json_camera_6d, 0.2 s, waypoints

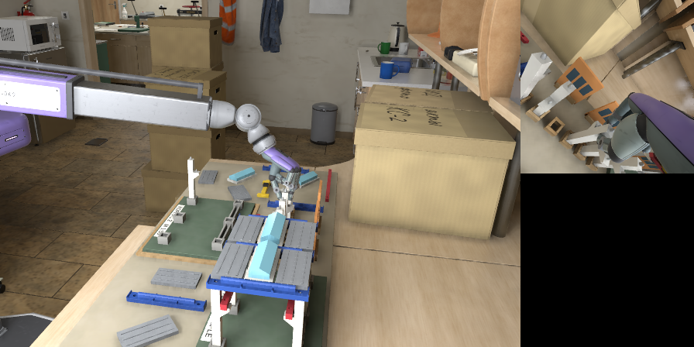R 66 59 1220, -6 99 15, 98 9 -16, 0, tips 15 36 121, 16 62 122, 7 32 75, -8 29 69, -16 30 59. Base. Camera 673, 2 -92 -38
{"arm": {"position": [0.066, 0.059, 1.220], "rotation": [0.170, -0.142, 0.975, 0.983, 0.089, -0.158], "gripper": 0.000, "thumb": [0.015, 0.036, 0.121], "index": [0.016, 0.062, 0.122], "middle": [0.007, 0.032, 0.075], "ring": [-0.008, 0.029, 0.069], "little": [-0.016, 0.030, 0.059]}, "base": [0.000, 0.000, 0.000]}

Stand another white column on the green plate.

{"arm": {"position": [0.067, 0.053, 1.218], "rotation": [0.170, -0.142, 0.975, 0.983, 0.089, -0.158], "gripper": 0.000, "thumb": [0.017, 0.050, 0.116], "index": [0.018, 0.047, 0.118], "middle": [0.007, 0.032, 0.072], "ring": [-0.008, 0.028, 0.065], "little": [-0.016, 0.031, 0.058]}, "base": [0.000, 0.000, 0.000]}
